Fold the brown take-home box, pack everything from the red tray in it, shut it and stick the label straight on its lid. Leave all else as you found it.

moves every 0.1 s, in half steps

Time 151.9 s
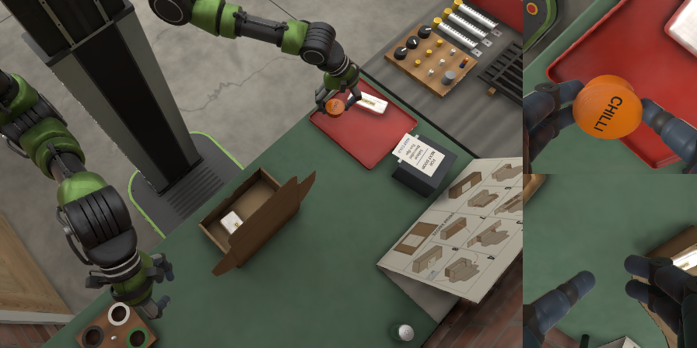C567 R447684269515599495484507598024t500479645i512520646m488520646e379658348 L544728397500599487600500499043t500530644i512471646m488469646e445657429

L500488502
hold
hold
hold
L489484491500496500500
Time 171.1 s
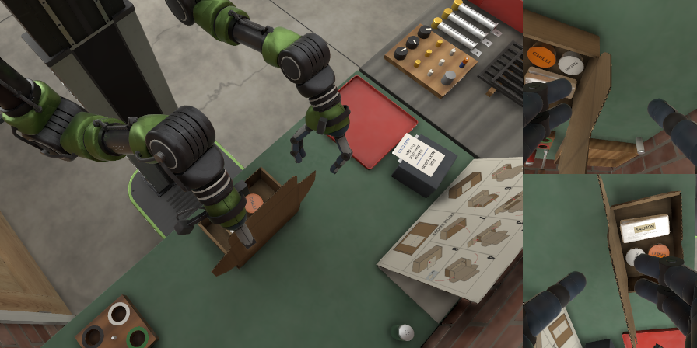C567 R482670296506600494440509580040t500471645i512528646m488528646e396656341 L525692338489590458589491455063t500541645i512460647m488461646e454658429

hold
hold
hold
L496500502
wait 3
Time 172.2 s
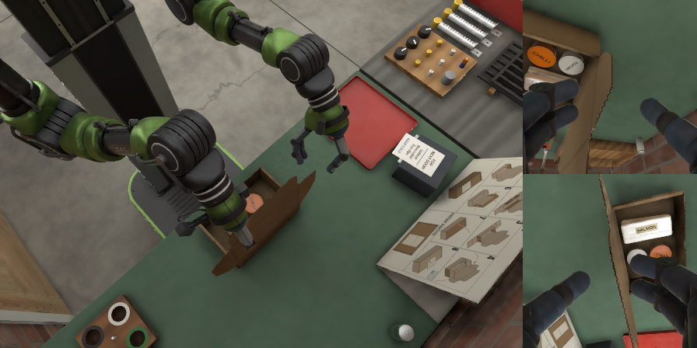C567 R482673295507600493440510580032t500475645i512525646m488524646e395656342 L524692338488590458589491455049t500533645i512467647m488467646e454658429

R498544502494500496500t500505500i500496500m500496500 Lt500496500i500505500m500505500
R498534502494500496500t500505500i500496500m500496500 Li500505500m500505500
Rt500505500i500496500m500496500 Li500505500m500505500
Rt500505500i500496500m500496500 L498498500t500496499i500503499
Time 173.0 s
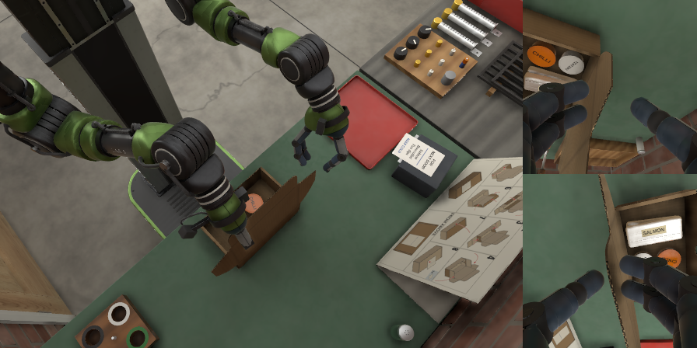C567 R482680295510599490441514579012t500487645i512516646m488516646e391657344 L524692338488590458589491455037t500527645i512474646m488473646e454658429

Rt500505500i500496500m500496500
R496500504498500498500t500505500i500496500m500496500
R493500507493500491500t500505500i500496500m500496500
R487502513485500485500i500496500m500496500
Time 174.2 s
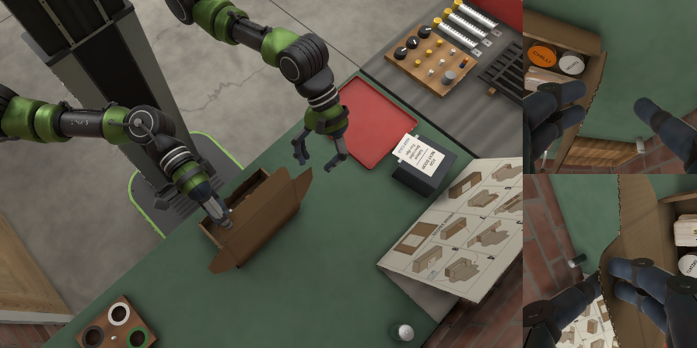C567 R475683302549571449461570560000t500493645i512506645m488510646e356655351 L524692338489590458589491455039t500529645i512473647m488472646e454657429

R485562517453498456500
R489568513453498456500t500514493
R493560509459496461500t500513494
R497550508467496467500
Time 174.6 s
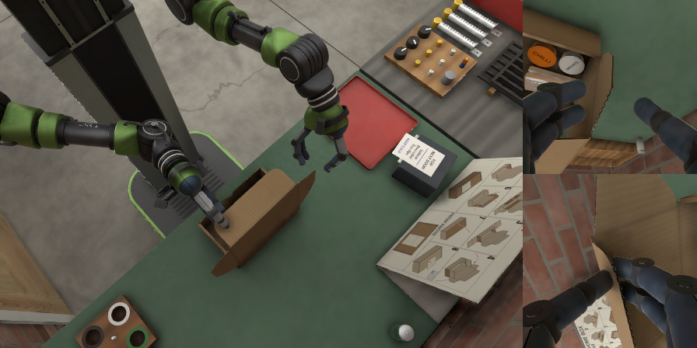C567 R473692304563542435481590540000t500495644i512508646m488510646e354655349 L524692338489590458589491455039t500529645i512473647m488472646e454658429

R500532506478496478500
R500518504
Rt500511495i500489495m500488495
hold
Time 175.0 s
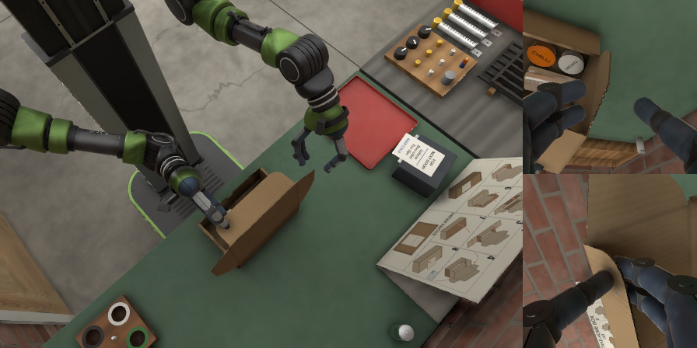C567 R473695304568529432490595530000t500495644i512508646m488511647e358655349 L524692338489590458589491455039t500529645i512473647m488472646e454658429

hold
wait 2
L502500502
hold
hold
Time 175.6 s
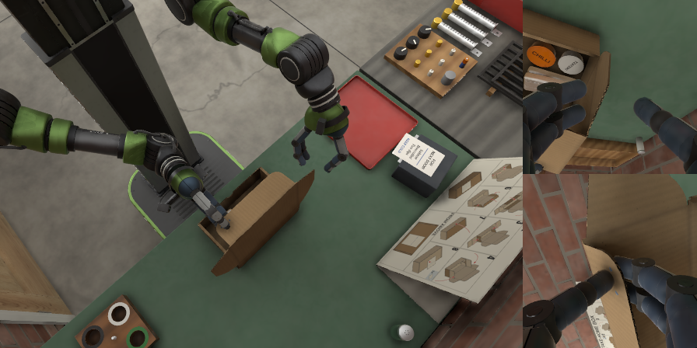C567 R473695304568529432490595530000t500495644i512508646m488511647e358655349 L524692338489590458589491455039t500529645i512473647m488472646e454658429

hold
R500498502505500506500t500508497i500491496m500490496
R500490502513500513500t500503499i500497499m500497499
R500476500526502524500t500499500i500501500m500501500
R500464500535502533500t500498500i500502500m500502500
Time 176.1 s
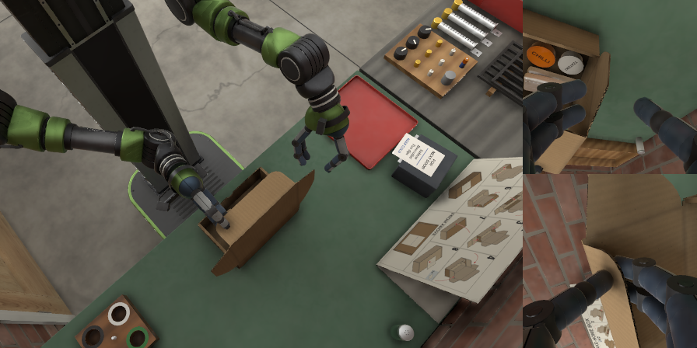C567 R473694304565537434484592536000t500494644i512509647m488512647e355655349 L525692338489590458589491455039t500529645i512473647m488472646e454658429

R500456498543500542500t500497500i500503500m500503500
R502454498547498544500t500495500i500504499m500504499
R506454495548498546500t500484501i500512500m500511500
R507458493549498544500t500475501i500516500m500515500
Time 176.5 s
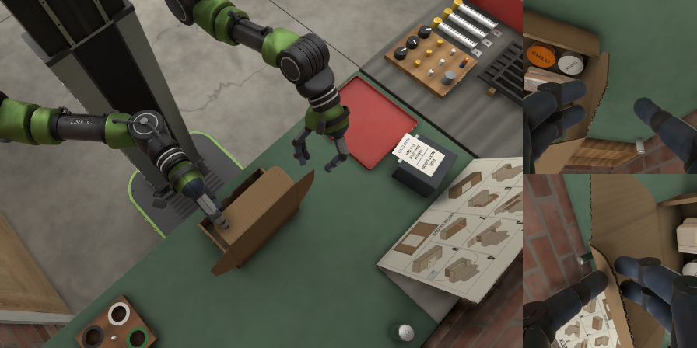C567 R473688303551567447464573558011t500488644i512514646m488517647e353654351 L525692338489590458589491455039t500529645i512473647m488472646e454658429

R497466482543498542500t500482501m500511500
R484474471537496535500t500491500
R464482455530496527500t500499500i500504500
R447490441525498518500
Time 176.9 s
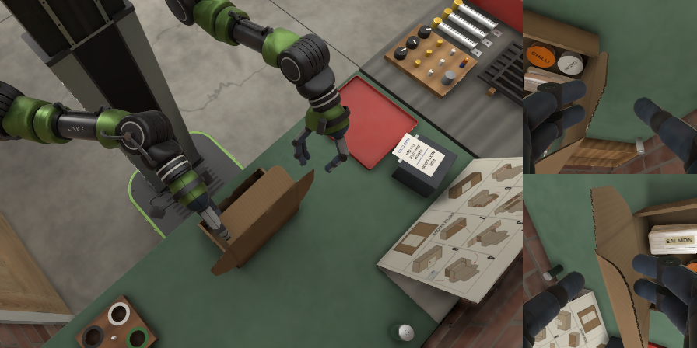C567 R471684299535587465450549571040t500470645i512527647m488527647e360656353 L525692338488590458589491455039t500529645i512473647m488472646e454658429

R445504431532500507500
R456518426542502497500
R476532424555506488500
R494540427564508481500
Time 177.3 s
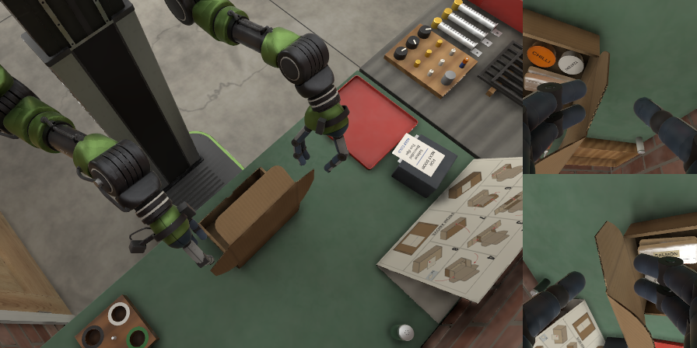C567 R464687287534593485450531581040t500471645i512528647m488528647e366657357 L524692338489590458589491455039t500529645i512473647m488472646e454658429

R503536440558510481500
R506526456545508486500
hold
R499504492512502497500
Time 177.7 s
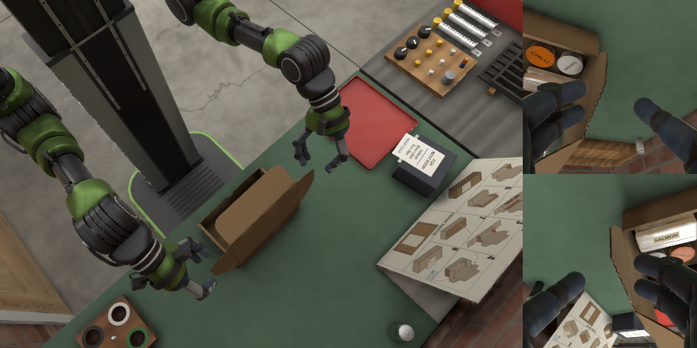C567 R465692279541590510456511589040t500471645i512528647m488528647e375658351 L525692338488590458589491455039t500529645i512473647m488472646e454658429

hold
hold
hold
hold
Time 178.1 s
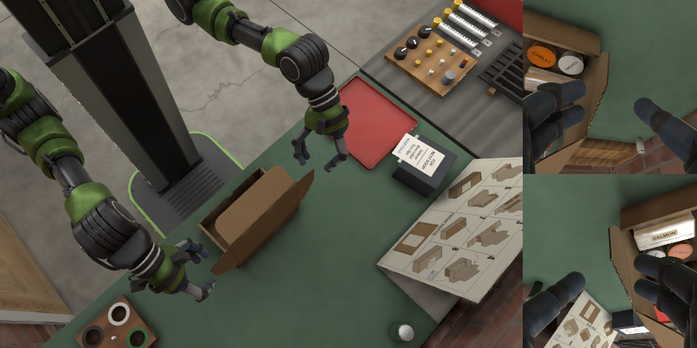C567 R465692279542590512456509589040t500471645i512528647m488528647e376658351 L524692338489590458589491455039t500529645i512473647m488472646e454658429

hold
R502514506494500496500 L494514498496500496500
R505530512493500493500 L489530493493502493500
R513552517491502491500 L483552485491502491500
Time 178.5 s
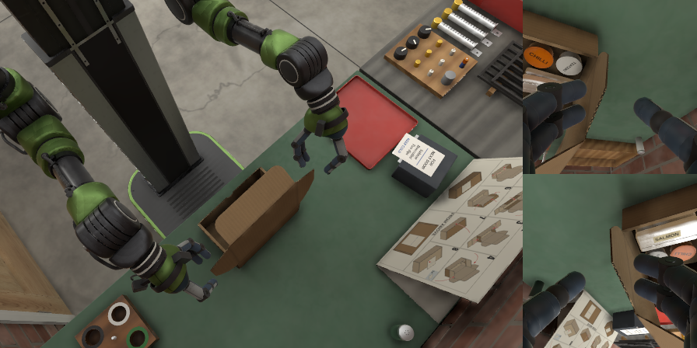C567 R465694279543590510456511589040t500471645i512528647m488528647e375658352 L524694338490590457589489455039t500529645i512473647m488472646e453657430

R521562518493502493500 L486560477
R521554514 L490554479494500496500
R515536507 L495536484
R508518503498500498500 L497518492498500498500
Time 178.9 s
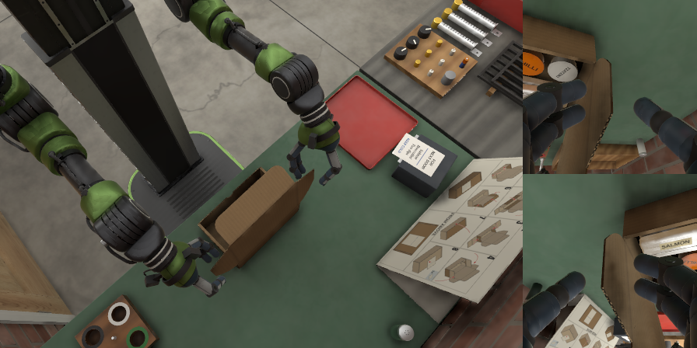C567 R469703281546589507457515589040t500471645i512528647m488528647e373657353 L522703334492588454588484455039t500529645i512473647m488472646e452657431

hold
hold
L498498504
hold
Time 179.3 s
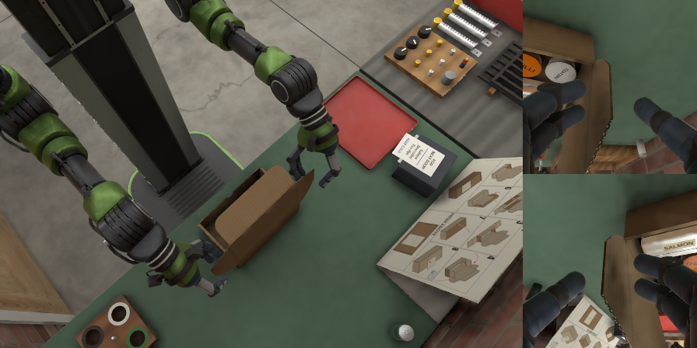C567 R469704281546588506457516589040t500471645i512528647m488528647e373657353 L522704333493588454588484455039t500529645i512473647m488472646e452657431

R500498500
Rt500504500i500495500m500494500 Lt500495500i500505500m500505500
hold
Rt500504500i500495500 Lt500495500i500505500
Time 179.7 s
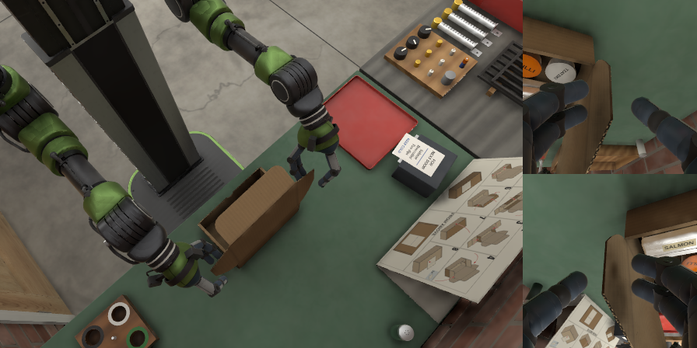C567 R469704281546588506457516589034t500473645i512525647m488524647e373657353 L522704334493588454588484455033t500526645i512476647m488475646e452657431

Rt500504500i500495500m500494500 Lt500495500i500505500m500505500
Rt500504500i500495500m500494500 Lt500495500i500505500m500505500
Rt500504500i500495500m500494500 Lt500495500i500505500m500505500
Rt500504500i500495500m500494500 Lt500495500i500505500m500505500
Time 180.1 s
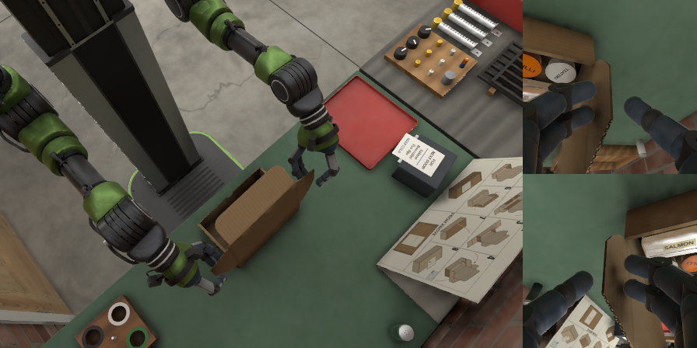C567 R469704281546588506457516589024t500478645i512520647m488518647e373657353 L522704334493588454588484455022t500520645i512481647m488481646e452657431

Rt500504500i500495500m500494500 Lt500495500i500505500m500505500
Rt500504500i500495500m500494500 Lt500495500i500505500m500505500
Rt500504501i500495500m500494500 Lt500495500i500505500m500505500
Rt500504501i500495500m500494500 Lt500495500i500505500m500505500
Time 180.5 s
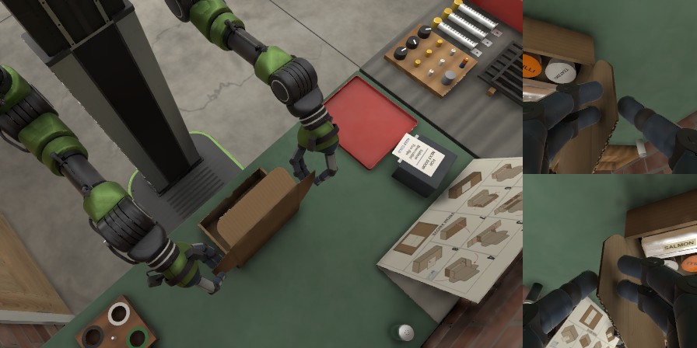C567 R469704281546588506457516589013t500482645i512514647m488511647e373657353 L522704334493588454588484455011t500514645i512487647m488486647e452657431

Rt500505500i500495500m500494499 Lt500495500i500505500m500505500
Rt500506500i500495500m500494500 Lt500495500i500505500m500505500
Rt500506500i500495500 Lt500495500i500505500m500505500
Rt500501500i500495500m500499500 Lt500500499i500505500m500501500
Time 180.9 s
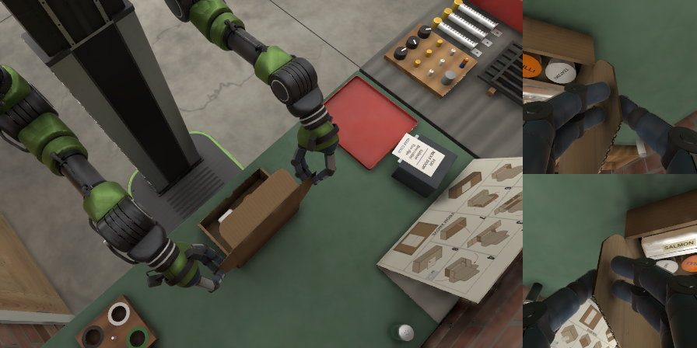C567 R469704281546588506457516589004t500487646i512508647m488508648e373657353 L522704334493588454588484455001t500509646i512492647m488490647e452657431

Rt500504498i500498499m500495498 Lt500495497i500503498m500505498
Rt500509495i500495497m500490495 Lt500489494i500506496m500509495
Rt500515493i500492495m500486493 Lt500485492i500508495m500512494
Rt500514493i500492496m500486493 Lt500486494
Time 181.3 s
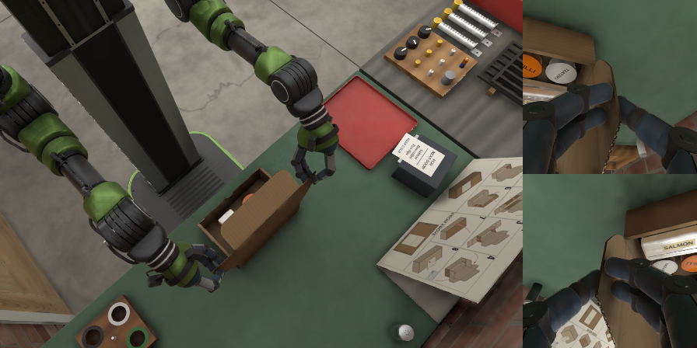C567 R469704281546588506457516589000t500490645i512504645m488507647e373657353 L522704334493588454588484455000t500508644i512494646m488491646e452657431

Rt500513494m500486493
Li500509496
R498498502500500500500 Lt500488494
R496498504500498500500 L498498504500502500500
R496498504500496500500 L496498504
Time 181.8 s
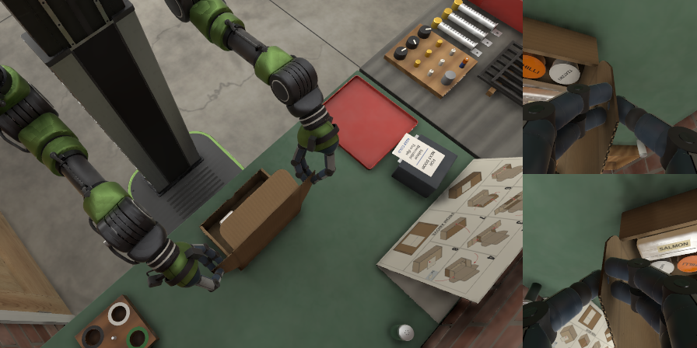C567 R469704282546588507456516589000t500491644i512504645m488506647e373657353 L522704334492588454588484455000t500507644i512494646m488491646e452657431

R494498505500494500500 L494498505500506500500
R493498507500494500500 L493498507500508500500
R493498509500492500500 L491498507500508500500
R493498507 L491500507500506500500
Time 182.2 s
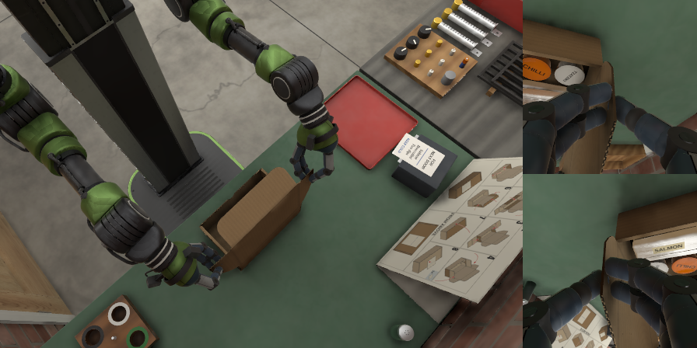C567 R468704282546589509453516587000t500491644i512504645m488506647e373657354 L521704334491588454586484451000t500507644i512494646m488492646e452657431

R493500507500494500500 L494500505500506500500
L496500506
hold
hold
